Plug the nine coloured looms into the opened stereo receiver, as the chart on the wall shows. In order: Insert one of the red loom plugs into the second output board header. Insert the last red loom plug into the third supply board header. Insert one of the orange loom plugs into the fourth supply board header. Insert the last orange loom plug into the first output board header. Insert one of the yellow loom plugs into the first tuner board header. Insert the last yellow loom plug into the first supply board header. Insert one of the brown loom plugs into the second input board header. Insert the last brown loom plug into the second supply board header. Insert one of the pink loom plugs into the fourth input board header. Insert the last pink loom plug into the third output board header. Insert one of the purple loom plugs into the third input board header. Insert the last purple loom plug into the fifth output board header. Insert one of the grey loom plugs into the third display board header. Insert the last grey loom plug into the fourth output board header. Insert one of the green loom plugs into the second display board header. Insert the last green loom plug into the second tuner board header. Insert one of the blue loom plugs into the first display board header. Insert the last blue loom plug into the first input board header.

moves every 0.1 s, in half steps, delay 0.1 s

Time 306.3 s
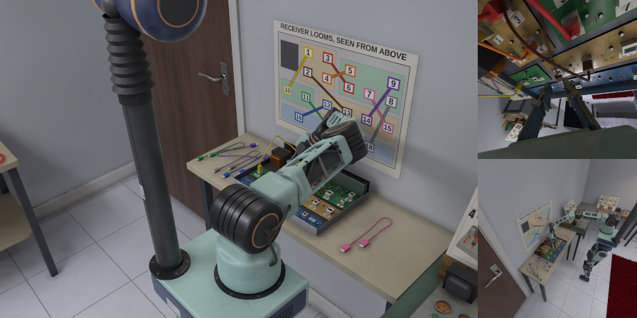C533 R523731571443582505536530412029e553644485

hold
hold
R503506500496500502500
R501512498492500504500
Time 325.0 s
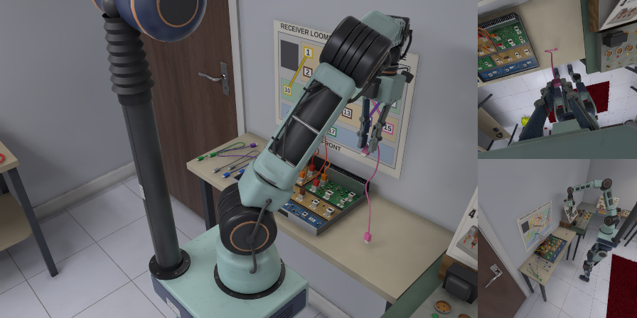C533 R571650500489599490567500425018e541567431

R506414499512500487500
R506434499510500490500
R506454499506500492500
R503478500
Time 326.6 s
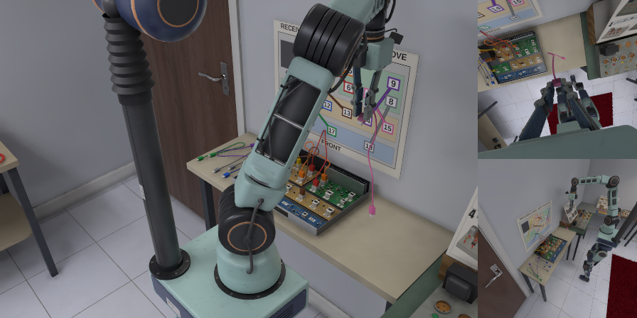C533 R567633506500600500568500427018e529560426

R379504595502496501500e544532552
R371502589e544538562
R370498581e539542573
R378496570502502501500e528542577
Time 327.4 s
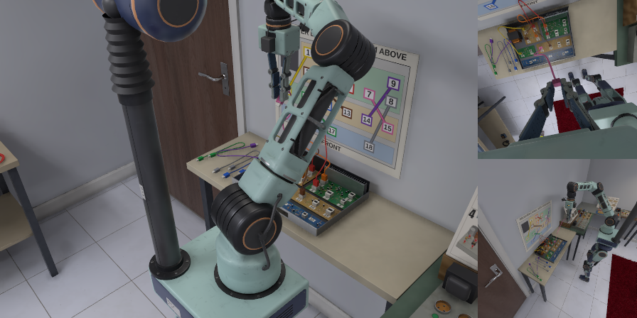C533 R515632539500600500568500427018e542575454

R461498513e498516530
R481498506500502500500e499508514
hold
hold
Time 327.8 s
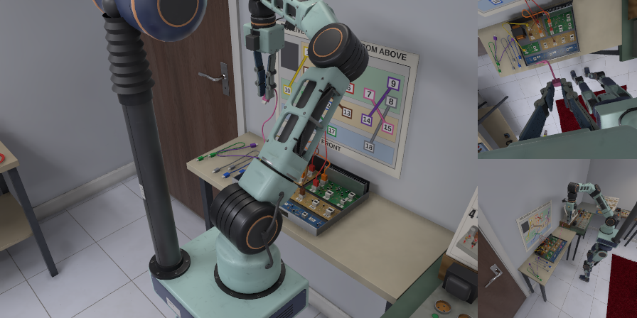C533 R507632541500600500567500426018e541579461

hold
hold
hold
hold
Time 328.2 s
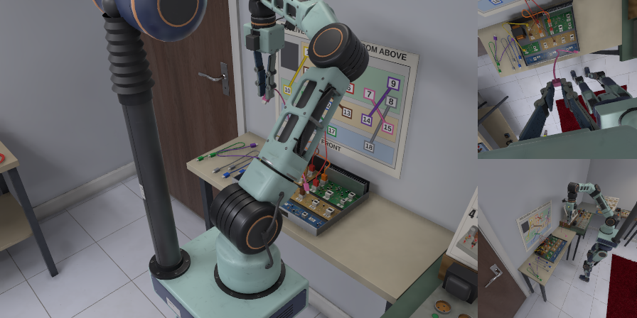C533 R507632541500600500567500426018e541579461

hold
hold
hold
hold
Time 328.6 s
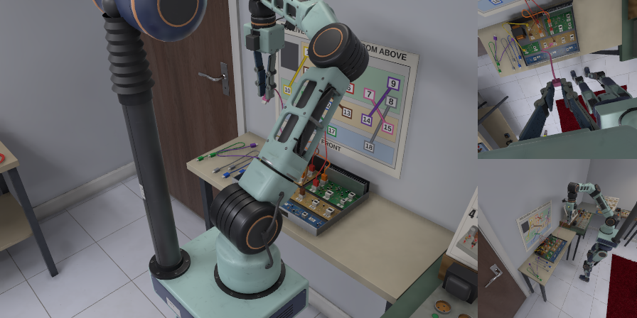C533 R507632541500600500567500426018e541579461

hold
hold
hold
hold
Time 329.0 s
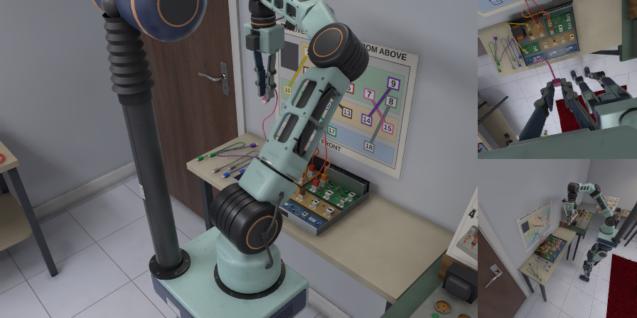C533 R507632541500600500567500426018e541579461

hold
hold
hold
hold
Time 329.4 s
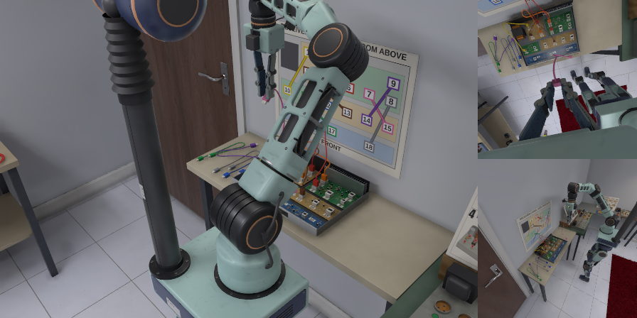C533 R507632541500600500567500426018e541579461

hold
hold
hold
hold
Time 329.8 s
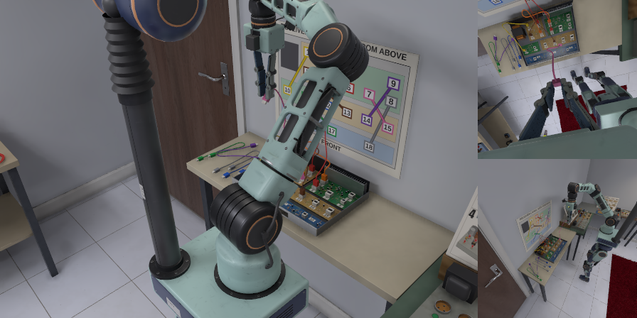C533 R507632541500600500567500426018e541579461

hold
hold
hold
hold
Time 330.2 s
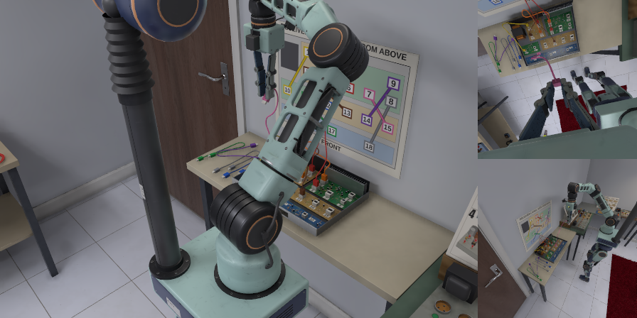C533 R507632541500600500567500426018e541579461

hold
hold
hold
hold
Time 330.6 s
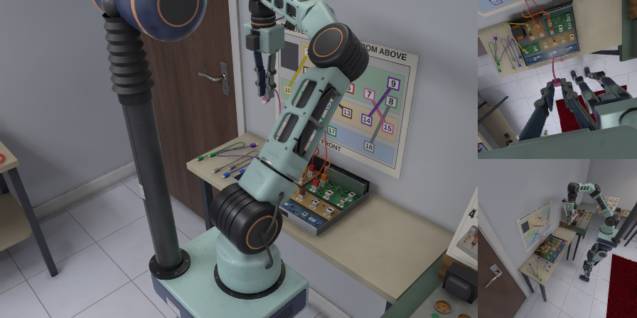C533 R507632541500600500567500426018e541579461

hold
hold
hold
hold
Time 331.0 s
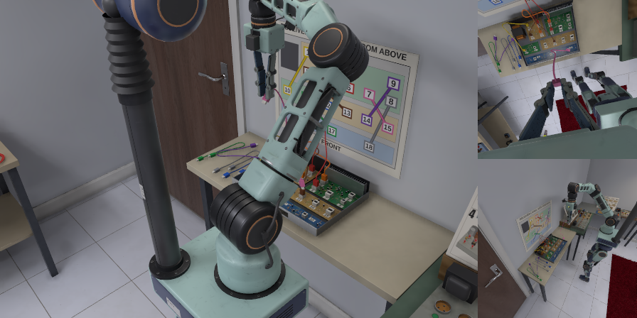C533 R507632541500600500567500426018e541579461

hold
hold
hold
hold
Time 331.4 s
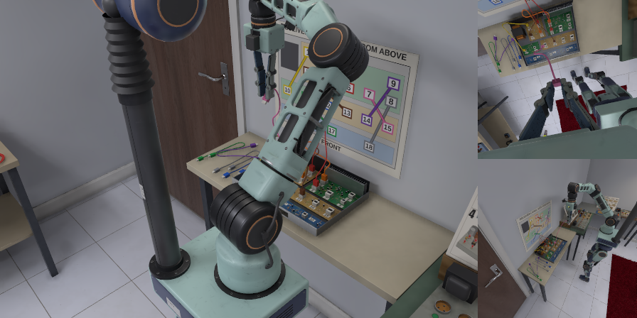C533 R507632541500600500567500426018e541579461

hold
hold
hold
hold
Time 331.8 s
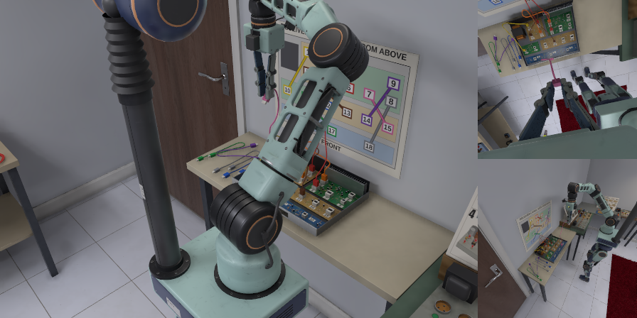C533 R507632541500600500567500426018e541579461

hold
hold
hold
hold
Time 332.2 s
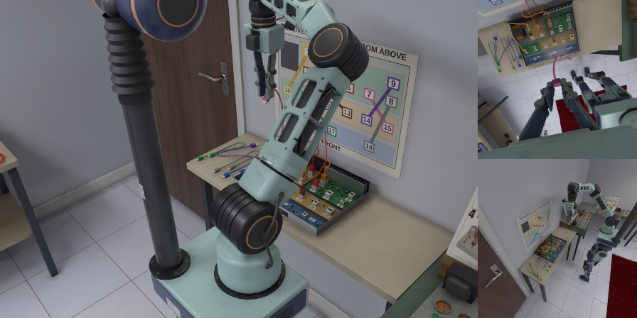C533 R507632541500600500567500426018e541579461

hold
hold
hold
hold
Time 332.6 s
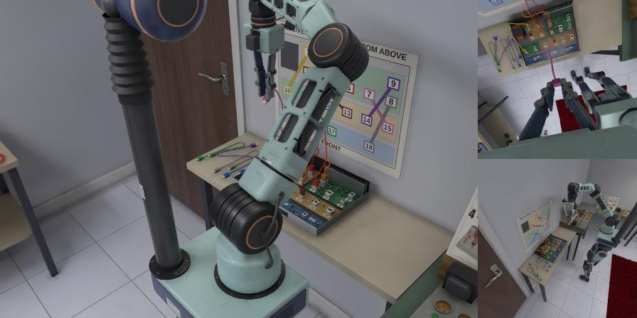C533 R507632541500600500567500426018e541579461

hold
hold
hold
hold
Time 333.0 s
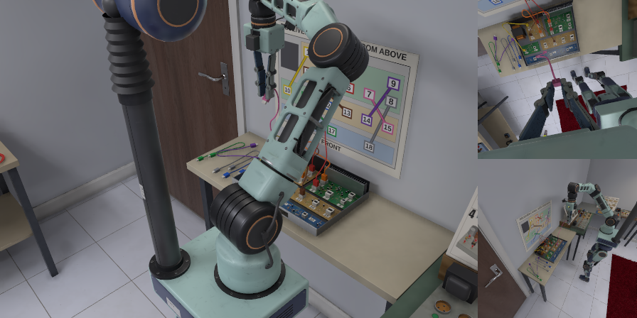C533 R507632541500600500567500426018e541579461

hold
hold
hold
hold
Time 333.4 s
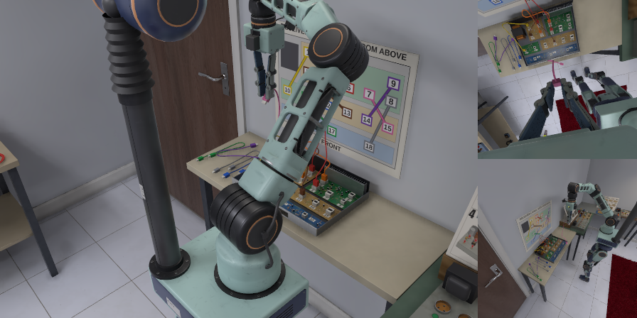C533 R507632541500600500567500426018e541579461

hold
hold
hold
hold
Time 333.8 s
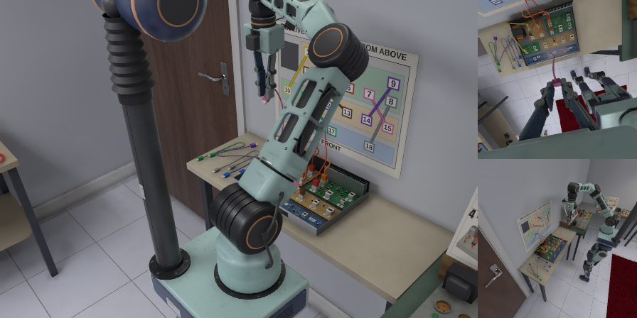C533 R507632541500600500567500426018e541579461

hold
hold
hold
hold
